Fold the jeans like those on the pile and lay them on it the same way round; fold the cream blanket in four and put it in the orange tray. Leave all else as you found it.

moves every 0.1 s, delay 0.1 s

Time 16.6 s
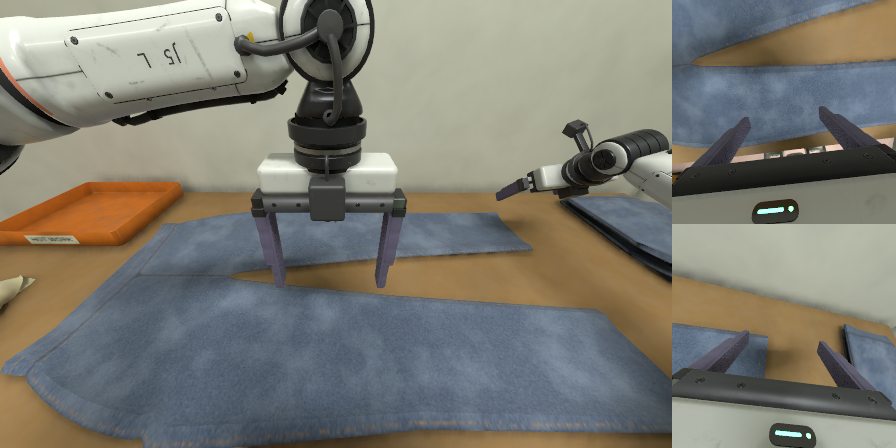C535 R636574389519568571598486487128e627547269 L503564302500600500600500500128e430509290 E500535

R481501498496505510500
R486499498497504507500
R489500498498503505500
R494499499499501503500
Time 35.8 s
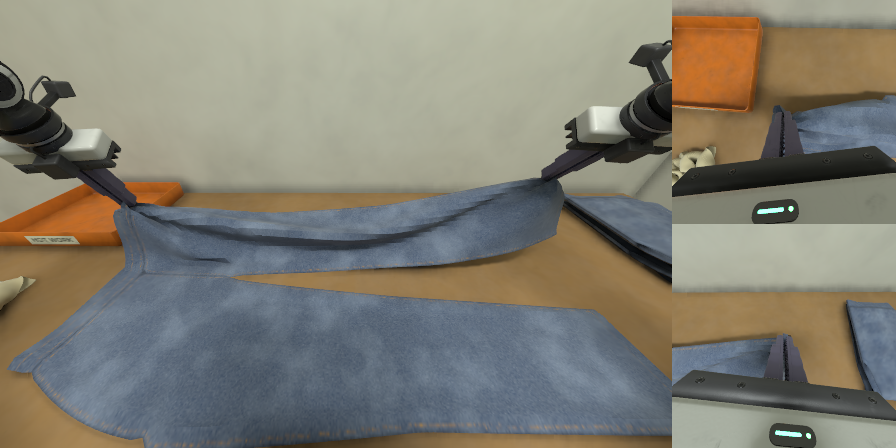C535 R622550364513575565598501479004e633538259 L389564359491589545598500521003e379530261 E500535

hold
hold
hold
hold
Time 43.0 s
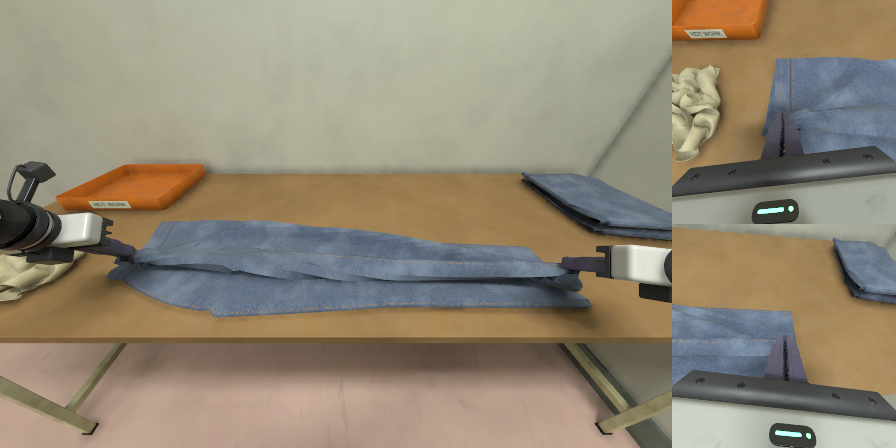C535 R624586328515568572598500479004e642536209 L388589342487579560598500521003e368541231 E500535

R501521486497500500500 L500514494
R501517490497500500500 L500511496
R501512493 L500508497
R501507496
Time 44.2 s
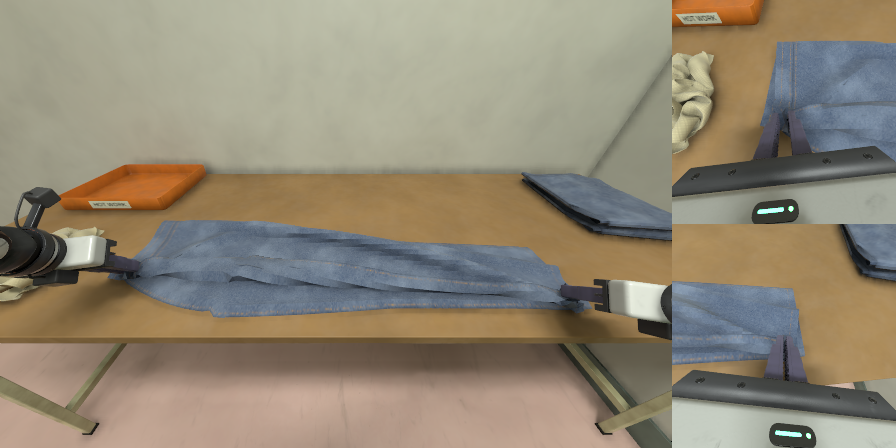C535 R624595322514571569598500480014e641534206 L387595339487579560598500521036e368542228 E500535

R501500497500500500525 L499501497500500500509
R501499497 L499500497
R501499497500500500509 L499499497500500500510
R501499496 L499498496
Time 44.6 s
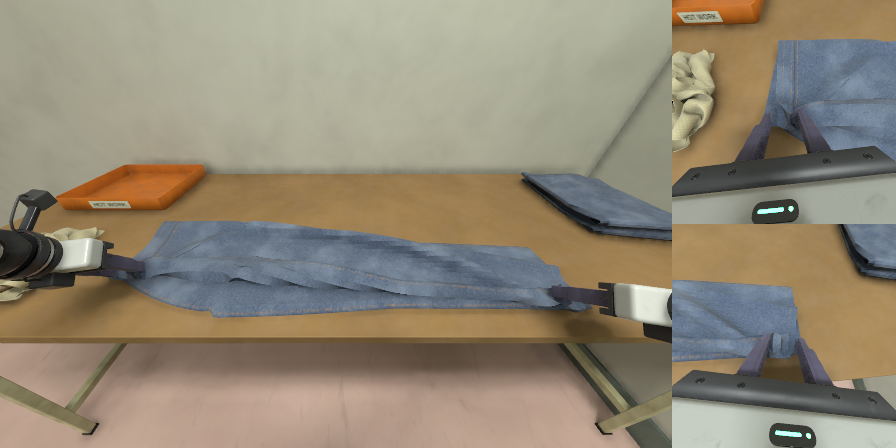C535 R625595321514571569598500480049e641534205 L386596338487579560598500521049e368542227 E500535

R500498495 L499497495
R499493493 L501493493
R498488492 L503488491
R496483492 L504483491
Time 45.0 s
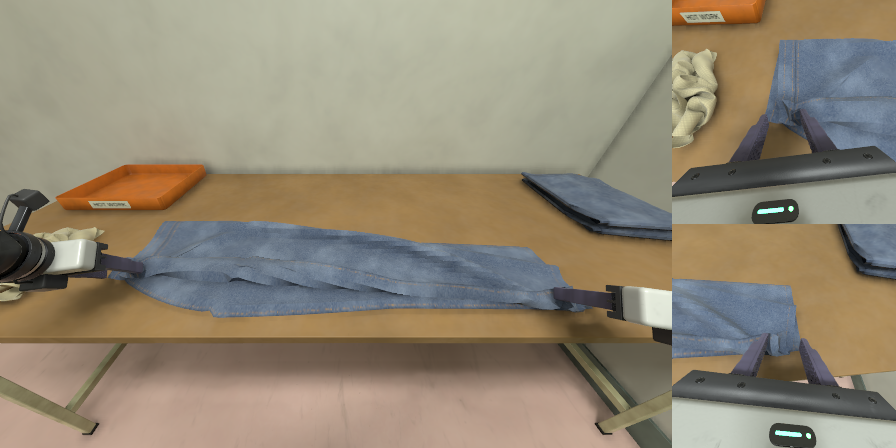C535 R625594318514571569598500480058e640533202 L386594336487579560598500521059e367542225 E500535

R494480493498500500500 L506480492498501500500
R491480498493499501500 L509480495493502499500
R487482504488497502500 L512481498489503498500
R483484509486496502500 L515483500488503498500
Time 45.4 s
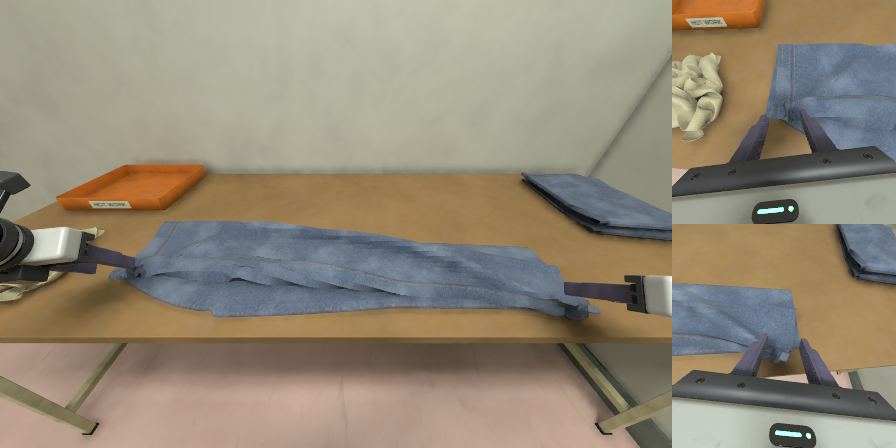C535 R622586316513574566598500480058e640532201 L389586332488581557598500520059e367541226 E500535

R481485510487496502500 L516485500489503498500
R483487509490497502500 L514488501492503499500
R488491508493498501500 L510491502494502499500
R494495505 L505495501
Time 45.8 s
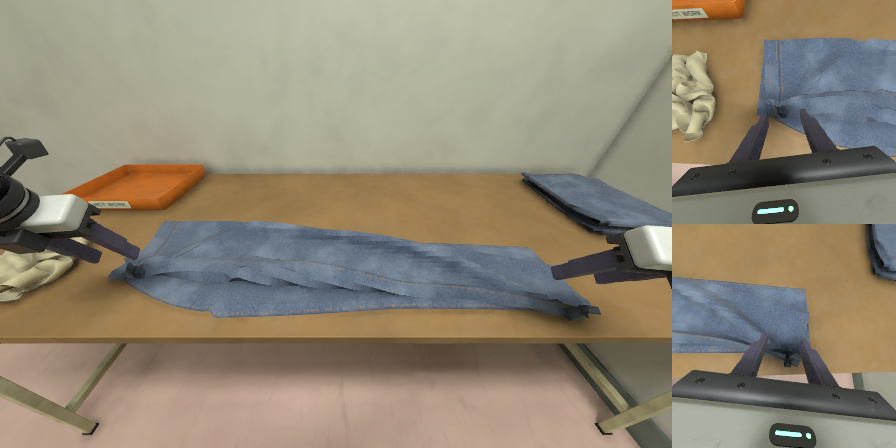C535 R614578320507586551599500486058e643539222 L396579332493590543599500514059e369539239 E500535

hold
L500500500
hold
hold
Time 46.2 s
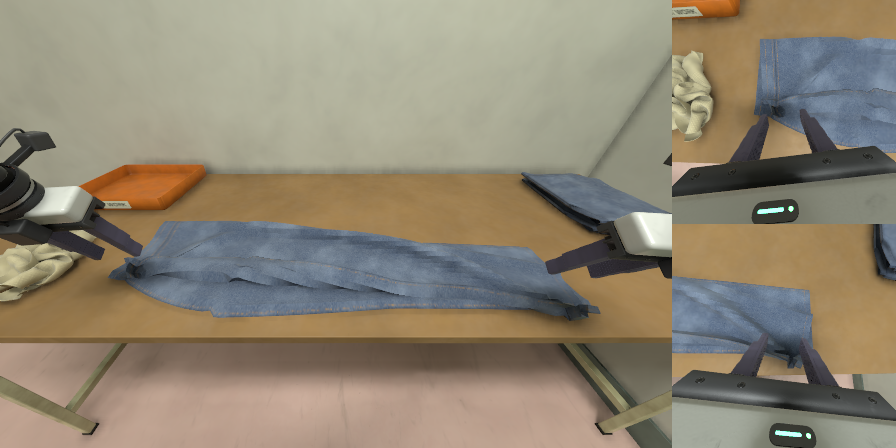C535 R613578321507586550599500487058e643539223 L397578333494591542599500514059e369538239 E500535

hold
R500500501
hold
R500501501
hold
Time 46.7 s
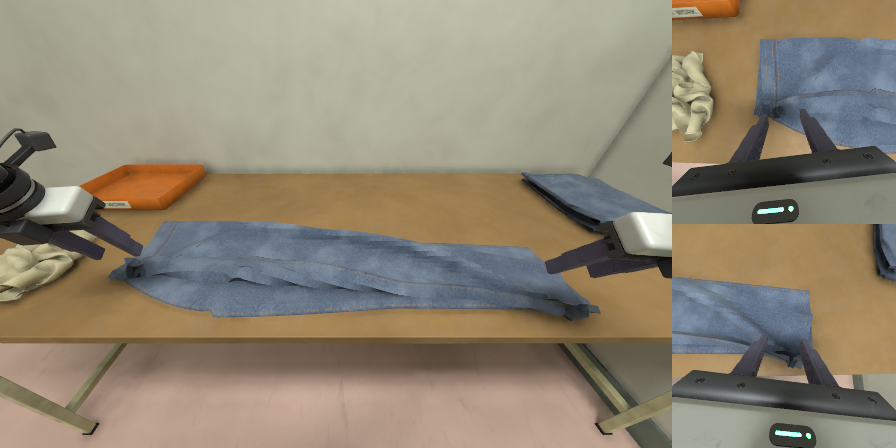C535 R613578321507586550599500487058e643539224 L397578333494591542599500514059e369538240 E500535

R500500500
hold
R495500502499500501504 L506500502499500500500
R487500504496499501500 L517500505497501500500e505494516
R477501508493498500508 L531501509495502500500e509491528
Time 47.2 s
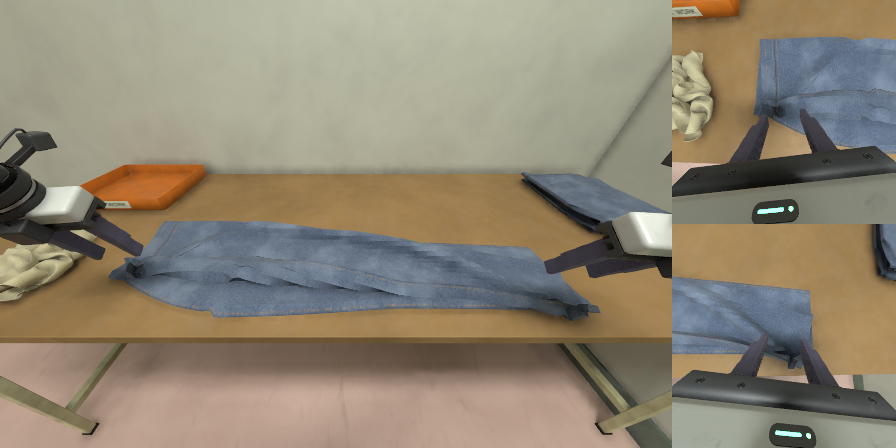C535 R613578321507587549599500487058e643540225 L397578333494591542599500514059e370538241 E500535

R468502511491498500500 L541501512493502499500e515491540
R464502512490498500506 L546502513491503499500e520490545
R463502511490498501500 L547502513491503499500e524490545
R464502511490497501504e480504548 L547501512492503499500e527491543
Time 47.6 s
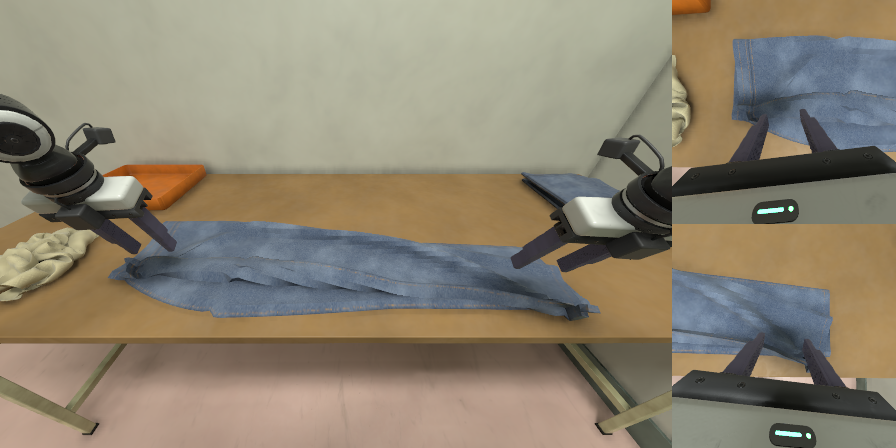C535 R598578326504593537600499490071e637546251 L416579338496595530599501510059e378533261 E500535

R465502511490497500500 L546501512492503499500e529493540
R465502510490497500505e476497541 L544502511492503499500e531492537
R465502509490497501500e477489535 L543502510492503499500
R466501509490497501505e477484531 L542501510492502499500
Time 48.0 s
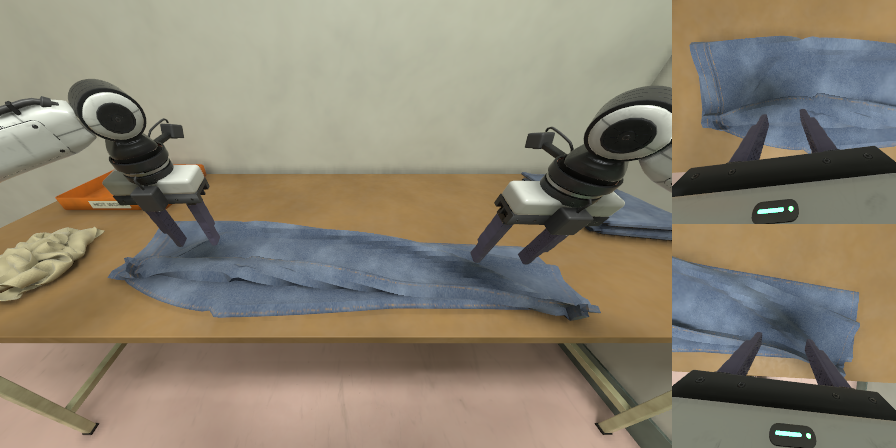C535 R582579331502598522600499495080e627544269 L436579343498598518600501506059e392530277 E500535

R467501509490498501500 L542502510492502500500
R467503508491498501504 L541502510492503499500
R467504508491497501500 L540503509492503499500
R467503509492497501500 L540503510494502499500
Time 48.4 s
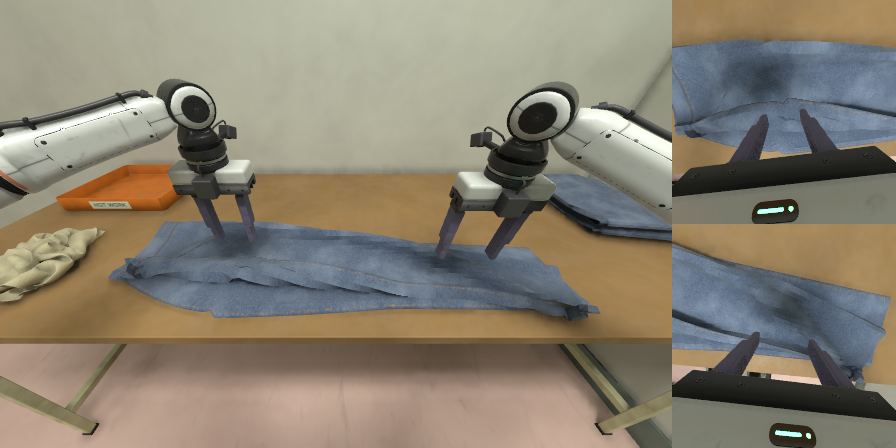C535 R570580334501600508600499498089e618542279 L452580347499600507600501503059e405529287 E500535

R467504510495499501500 L541505511497502500500
R466507511 L542507512499501500500
R465510512 L542510512
R467513510 L539513511
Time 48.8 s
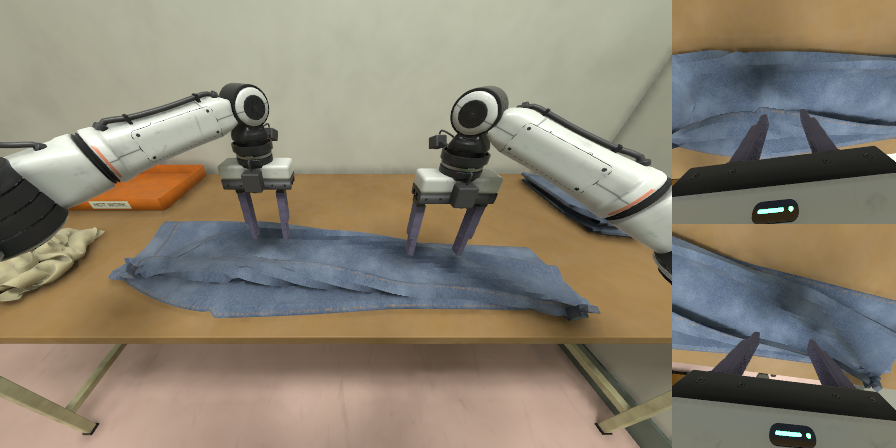C535 R553583339500600500600500500089e602542290 L472583352500600499600500500059e428530297 E500535

R473516508e487472505 L533515509e531503506
R481518506 L524517506
R491518503 L514519503
R496522500 L507523501
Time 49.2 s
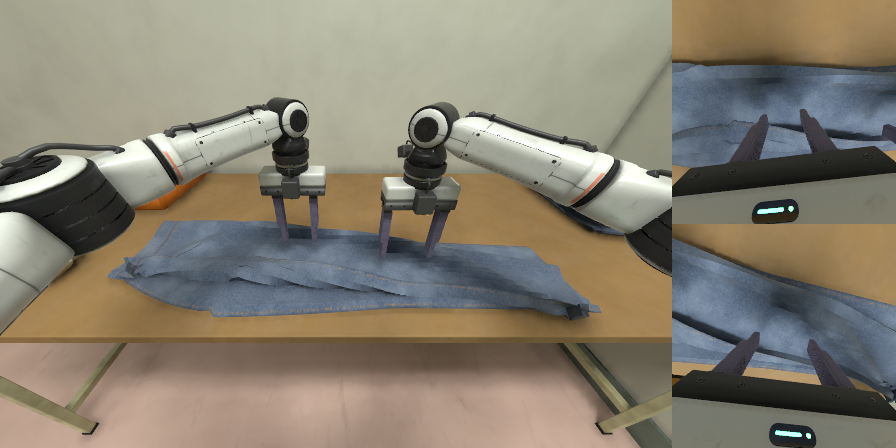C535 R542590342500600500600500500089e597536292 L485589356500600500600500500059e438532299 E500535

R499523500 L504524499
R499518498 L502518498
R499510497 L500510497
R499503496 L499503494
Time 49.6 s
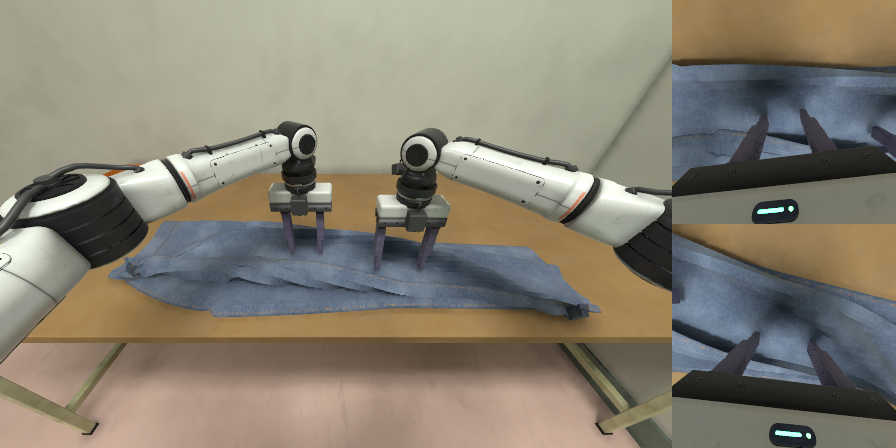C535 R542598341500600500600500500089e598540292 L487598355500600500600500500059e437536299 E500535

R499500494 L498500490
R499500491 L497500487
R499500488 L497500484
R499500486 L496500480e481497496
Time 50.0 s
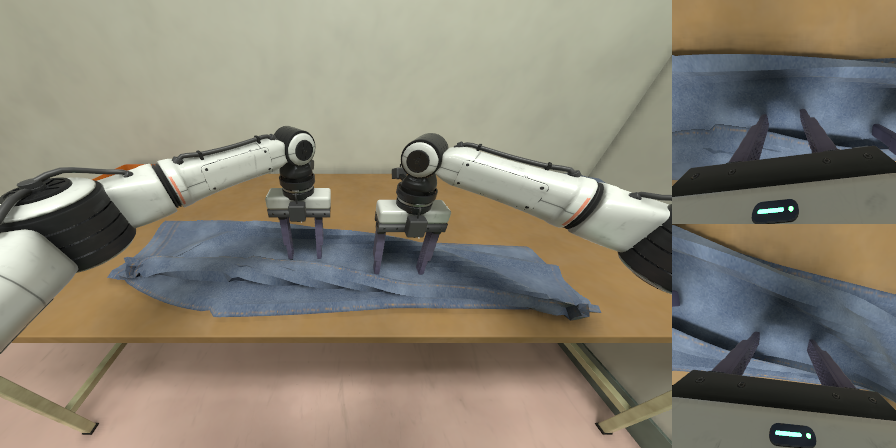C535 R541599338500600500600500500089e600540291 L486598350500600501600500500059e431536298 E500535

R499500485 L495500477
R499500484 L494500476
R499501484 L493500476
R499500486 L494500479
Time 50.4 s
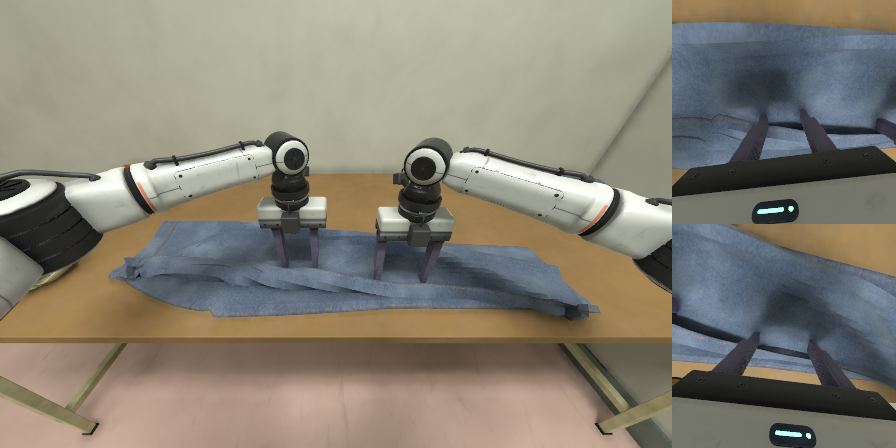C535 R541599332500600501600500500089e603541289 L484599340500600501600500500059e422536296 E500535

R499500489 L495500484
R500500493 L497501490
L499501495
hold
